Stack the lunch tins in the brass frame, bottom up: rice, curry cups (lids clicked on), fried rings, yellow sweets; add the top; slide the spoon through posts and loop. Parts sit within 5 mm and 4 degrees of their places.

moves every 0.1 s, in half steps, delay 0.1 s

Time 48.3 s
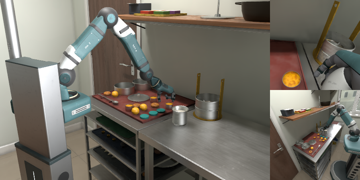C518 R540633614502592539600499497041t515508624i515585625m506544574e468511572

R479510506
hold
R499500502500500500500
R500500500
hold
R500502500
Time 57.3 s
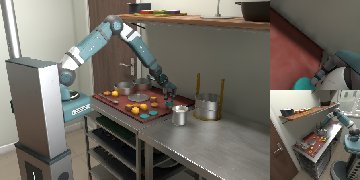C518 R550637626501600500587500549010t515529624i515564625m506544574e473520579

R498518499
R498524499
R498528499t500501500
R498528499i499502500
R498526499
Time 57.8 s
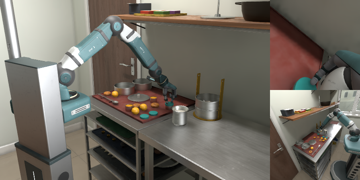C518 R550637626501600500587499549010t515528624i515563625m506544574e474521580

R498516499i499503500
R498506499
R500498500t501501500i500503501
R500492500t501501500
Ri500501500
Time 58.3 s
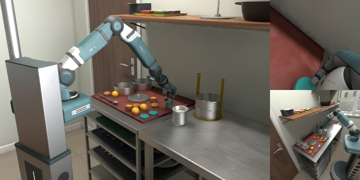C518 R550637627500600500587500549011t515529624i515567626m506544574e473520579

Rt500499500i500499500
Rt500499500i500498500
hold
R501500498500502500500t500494500i500505500
R501500498504506501500t500482500i500518500
R501500498510514501500t500480500i500520500
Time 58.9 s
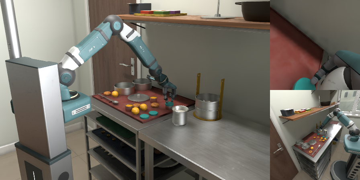C518 R550636626500600501588500548014t515526624i515568626m506543574e473520579

R499500497516520501500
R499500496521524501500
R499500496523526501500
R499502496525528502500
R500502494527528500500
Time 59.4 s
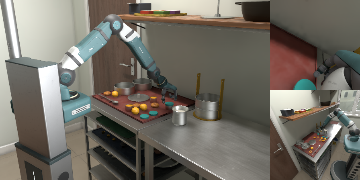C518 R549636626501598520596494526041t515508624i515586626m506543574e473519578

R500502494527528500500
R500502494527526502500
R497504495527526502500
R497502495528526503500
R497502495528524503500
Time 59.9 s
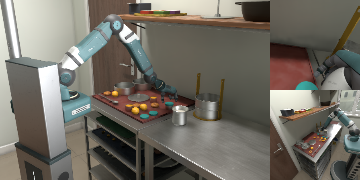C518 R549636626508590544600492499042t515508624i515586626m506543574e474519577

R499504496528524503500
R499504496528524503500
R499502496528522503500
R497502495527520502500
R499504497521514501500
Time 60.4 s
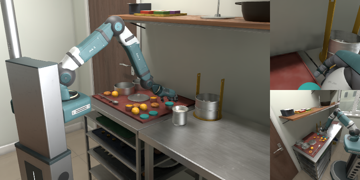C518 R549636625516577561598497479042t515508624i515586626m506543574e475521577

R499506497515510501500
R500518500
R500528500502502501500
R500522500
hold
